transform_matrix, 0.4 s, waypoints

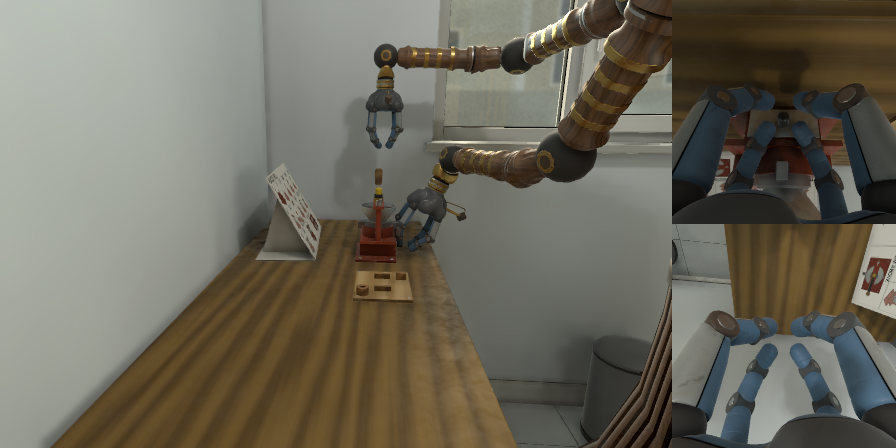R 763 -492 321, 0 0 -100, 94 -34 0, 28, tips 0 -24 179, 24 0 179, 0 24 179, -24 -1 179. L 610 -286 41, 42 14 -90, -84 44 -32, 36, tips 0 28 179, 28 0 179, 0 -28 179, -28 0 179. Base. Camera 257 990 420, 41 -88 -24, -91 -42 0
right matrix: 0.343 0.939 -0.002 0.763 0.939 -0.343 0.002 -0.492 0.001 -0.003 -1.000 0.321; gripper: 0.028; thumb: 0.000 -0.024 0.179; index: 0.024 0.000 0.179; middle: 0.000 0.024 0.179; ring: -0.024 -0.001 0.179
left matrix: -0.349 -0.840 0.416 0.610 -0.886 0.440 0.145 -0.286 -0.305 -0.318 -0.898 0.041; gripper: 0.036; thumb: 0.000 0.028 0.179; index: 0.028 0.000 0.179; middle: 0.000 -0.028 0.179; ring: -0.028 0.000 0.179
base: 0.000 0.000 0.000

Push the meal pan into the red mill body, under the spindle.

right index: 0.024 0.001 0.179
left matrix: -0.391 -0.871 0.298 0.576 -0.894 0.436 0.100 -0.299 -0.217 -0.228 -0.949 0.072; thumb: 0.000 0.029 0.179; index: 0.029 0.000 0.178; ring: -0.028 0.000 0.178
